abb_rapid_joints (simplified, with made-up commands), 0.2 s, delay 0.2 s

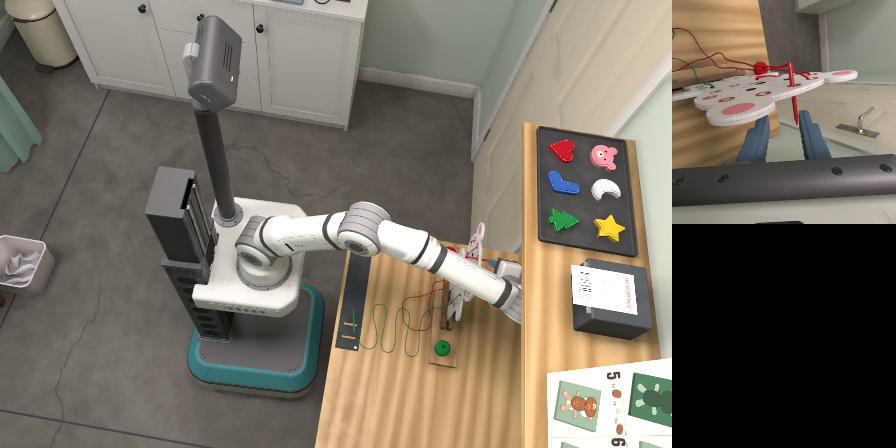R joints 18 36 65 38 96 165, 653 -47 362, -6 66 -75, 10 75 66, 30. Torso joints 474. Base. Camera 239 -630 1615, 1 47 -89, 99 11 7
MoveAbsJ [17.9,36.2,65.2,38.2,96.1,164.7], v10, fine, tool0;
g_MoveTo 30.4;
Set_torso [473.8];
Set_base [0.0,0.0,0.0];

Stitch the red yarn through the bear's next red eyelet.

MoveAbsJ [15.5,37.1,62.9,36.4,97.8,166.2], v50, fine, tool0;
